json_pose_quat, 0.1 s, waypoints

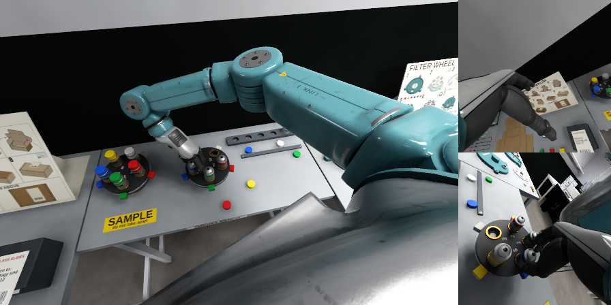R 421 -94 122, 0 1 -100, -91 -40 0, 36, tips 15 21 124, 24 73 126, 6 72 125. L 446 351 528, 0 0 -100, -100 0 0, 96, tips 15 12 123, 21 -106 124, 4 -106 125. Base. Head -31 54. Camera 104 -38 589, 51 -31 -81, -52 -85 0
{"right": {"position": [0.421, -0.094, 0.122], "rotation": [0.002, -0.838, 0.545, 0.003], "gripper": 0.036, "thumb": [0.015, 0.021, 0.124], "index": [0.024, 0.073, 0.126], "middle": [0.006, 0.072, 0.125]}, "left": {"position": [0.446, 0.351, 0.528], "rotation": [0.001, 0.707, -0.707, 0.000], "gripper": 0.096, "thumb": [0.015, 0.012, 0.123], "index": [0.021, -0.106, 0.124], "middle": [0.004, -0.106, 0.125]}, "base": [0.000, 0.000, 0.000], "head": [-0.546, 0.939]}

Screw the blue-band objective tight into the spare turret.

{"right": {"position": [0.422, -0.094, 0.119], "rotation": [-0.003, -0.906, 0.424, -0.001], "gripper": 0.026, "thumb": [0.015, 0.026, 0.124], "index": [0.024, 0.067, 0.126], "middle": [0.006, 0.068, 0.125]}, "left": {"position": [0.445, 0.351, 0.528], "rotation": [0.000, 0.707, -0.707, 0.000]}, "head": [-0.543, 0.938]}
